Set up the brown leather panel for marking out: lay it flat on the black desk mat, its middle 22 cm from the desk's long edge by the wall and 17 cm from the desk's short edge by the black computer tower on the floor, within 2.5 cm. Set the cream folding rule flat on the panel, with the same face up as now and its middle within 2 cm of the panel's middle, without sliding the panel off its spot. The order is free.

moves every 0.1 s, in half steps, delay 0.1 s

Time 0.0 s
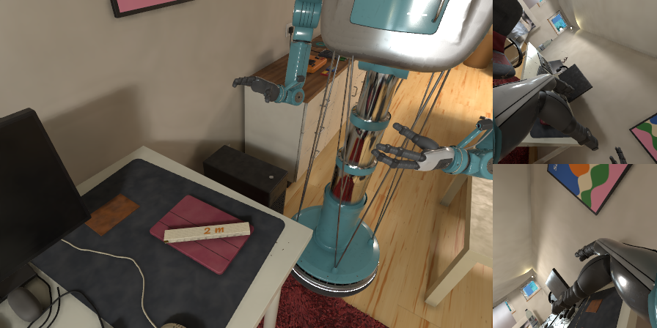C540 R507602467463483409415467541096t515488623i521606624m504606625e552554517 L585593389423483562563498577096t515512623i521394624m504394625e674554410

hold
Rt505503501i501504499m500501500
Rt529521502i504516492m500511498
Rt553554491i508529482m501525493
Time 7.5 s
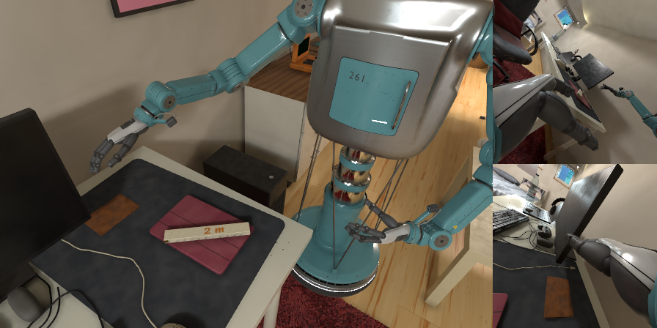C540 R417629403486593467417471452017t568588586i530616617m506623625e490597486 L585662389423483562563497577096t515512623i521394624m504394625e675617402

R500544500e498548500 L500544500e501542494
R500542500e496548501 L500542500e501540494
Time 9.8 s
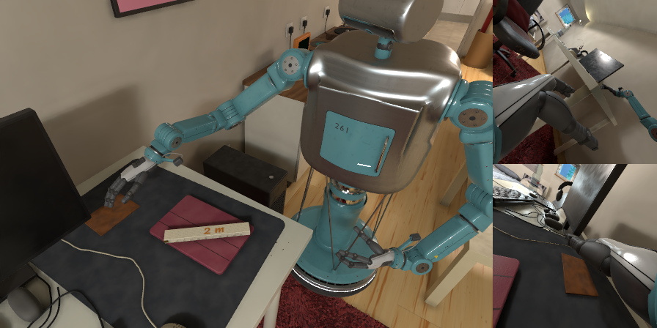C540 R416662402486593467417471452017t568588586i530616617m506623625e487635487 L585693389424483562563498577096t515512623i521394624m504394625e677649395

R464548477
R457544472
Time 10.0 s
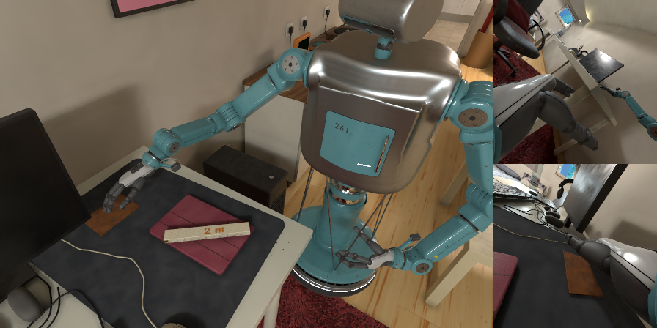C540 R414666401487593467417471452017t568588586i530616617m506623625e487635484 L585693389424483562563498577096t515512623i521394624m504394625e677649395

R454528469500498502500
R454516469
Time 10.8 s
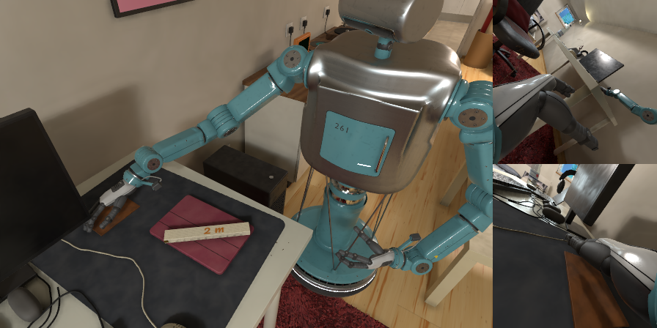C540 R401675392486593467418471451017t568588586i530616617m506623625e482629465 L585693389424483562563498577096t515512623i521394624m504394625e677649395

R527502531502504498500
R537500541502504498500
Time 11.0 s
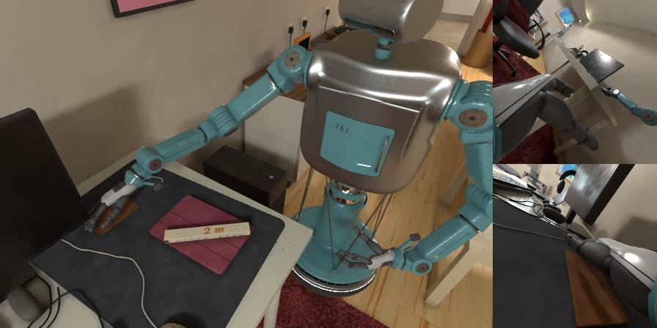C540 R402675393486593467418470452018t568588586i530616617m506625624e483631468 L585694389424483562563498577096t515512623i521394624m504394625e677649395

R543500548502504498500
R543500550502506498500
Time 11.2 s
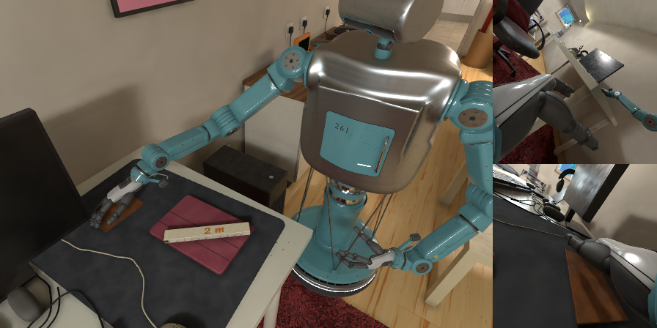C540 R406675397486594467417471453018t568588586i530616617m506625624e485634474 L585694389424483562563498577096t515512623i521394624m504394625e677649395

R544500552503506497500m499497501
R543500550503504497500
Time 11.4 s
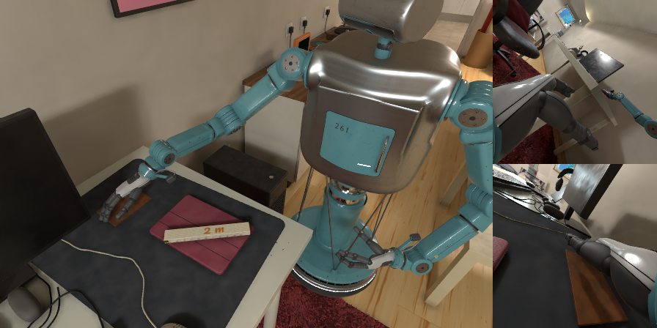C540 R411675402486594468416472454018t568588586i530616617m506625624e488636481 L585694389424483562563498577096t515512623i521394624m504394625e677649395

R541500548502504498500m499497501
R539500547502504498500m499497501
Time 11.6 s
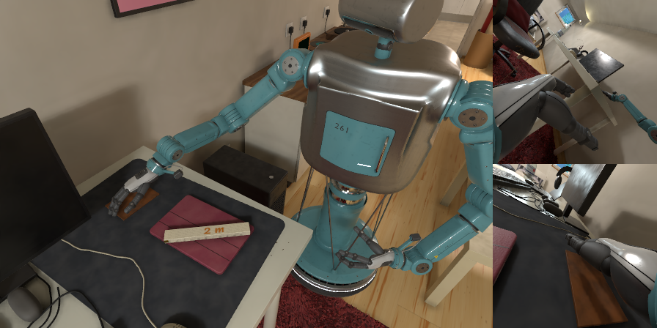C540 R415675408486594469415473456018t568588586i530616617m506624624e491638488 L585694389424483562563498577096t515512623i521394624m504394625e677649395

R530500536502504498500
R520500524
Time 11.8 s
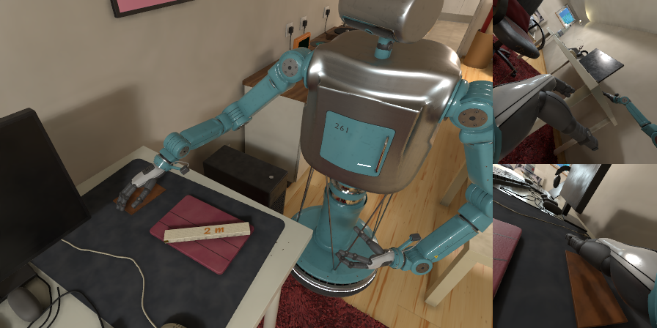C540 R419675413486594470414473457017t568588586i530616617m506624624e494639494 L585694389424483562563498577096t515512623i521394624m504394625e677649395

R508492509502502500500
R502478500
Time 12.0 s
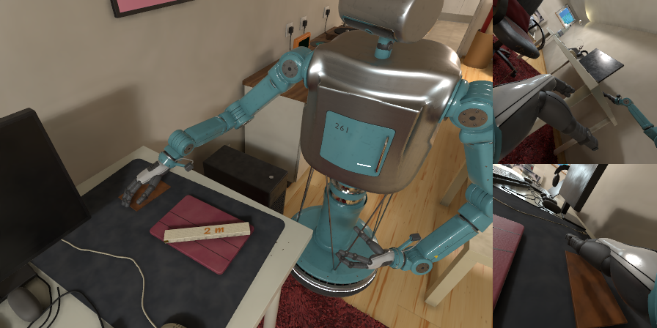C540 R422674415486594470413474458017t568588586i530616617m505623624e495640497 L585694389424483562563498577096t515512623i521394624m504394625e677649395

R505458493m500499501
R512442491m501501500
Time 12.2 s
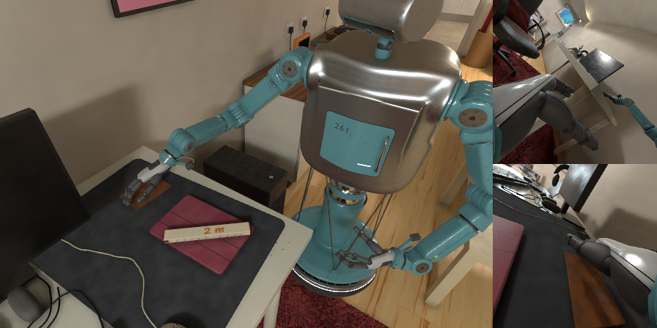C540 R422673416485595471413474458016t568588586i530616617m505622625e495639497 L585694389424483562563498577096t515512623i521394624m504394625e677649395

R521436491
R525440493m500501499
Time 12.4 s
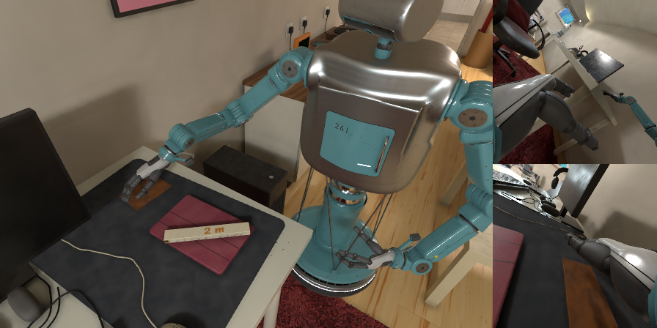C540 R423667415486595471413474458016t568588586i530616617m505622625e494638497 L585694389424483562563498577096t515512623i521394624m504394625e677649395

R521456493
R514472497
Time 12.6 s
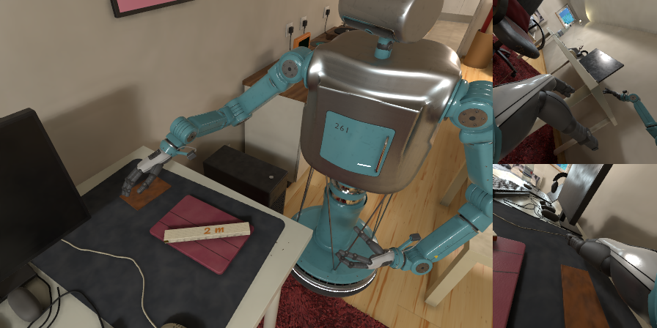C540 R426660414485595471413474458017t568588586i530616617m506622625e493637498 L585694389424483562563498577096t515512623i521394624m504394625e677649395

R508484498
hold
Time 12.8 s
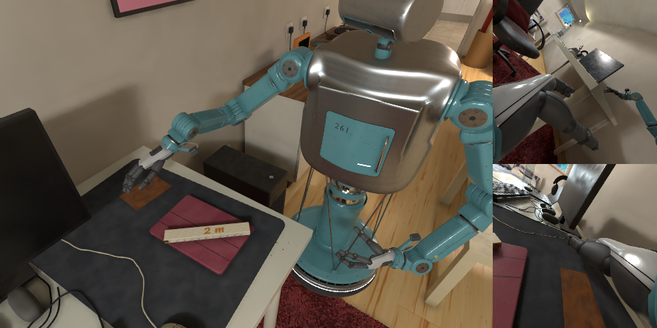C540 R427657414485595471413474458017t568588586i530616617m505623624e493637498 L585694389424483562563498577096t515512623i521394624m504394625e677649395

hold
R500500500
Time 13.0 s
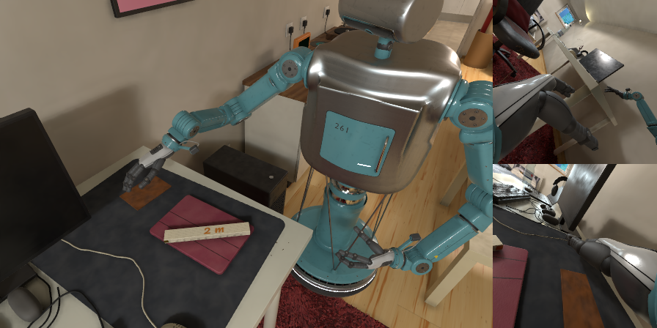C540 R428656413486595471413474458017t568588586i530616617m505623624e493637498 L585694389424483562563498577096t515512623i521394624m504394625e677649395

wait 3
Rt502498502i500499501
Rt507481512i497497503m500498501
Rt497450530i494493506m500492502
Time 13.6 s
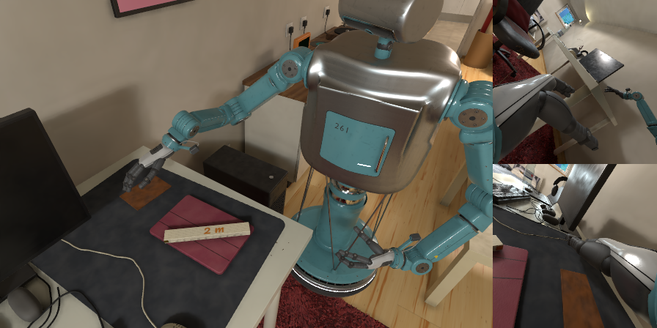C540 R428656413486595471413474458017t569587587i530616617m505623624e493637498 L585694389424483562563498577096t515512623i521394624m504394625e677649395

Rt467422535i493491506m499487501
Rt447425524i494492504m499490501
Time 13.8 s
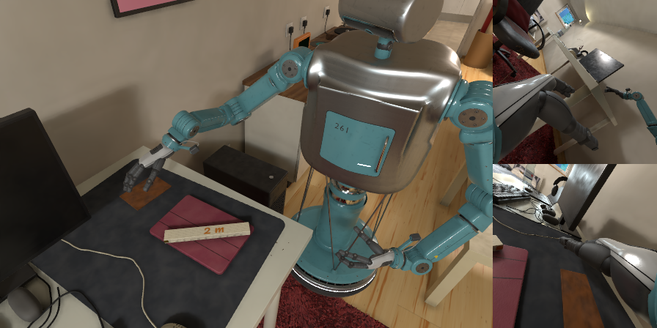C540 R428656413486595471413474458034t574567601i527614620m505620625e493637498 L585694389424483562563498577096t515512623i521394624m504394625e677649395

Rt452448507m499492500
Rt476474498
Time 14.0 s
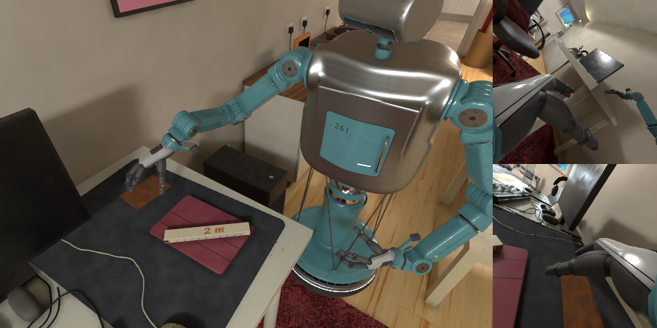C540 R428656413486595471413474458080t544514626i522607624m505611626e493637498 L585694389424483562563498577096t515512623i521394624m504394625e677649395

Rt491489497
Rt494496498
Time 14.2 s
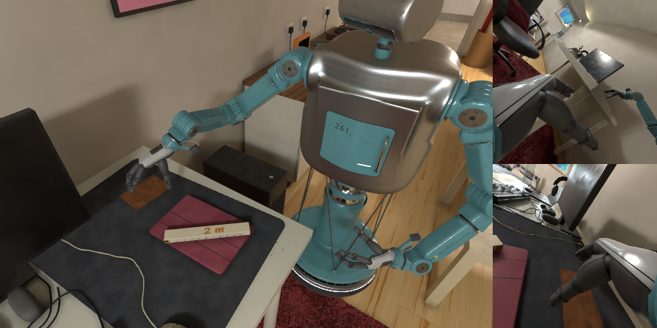C540 R428656413486595471413474458096t521492625i521606624m504607626e493637498 L585694389424483562563498577096t515512623i521394624m504394625e677649395

hold
hold
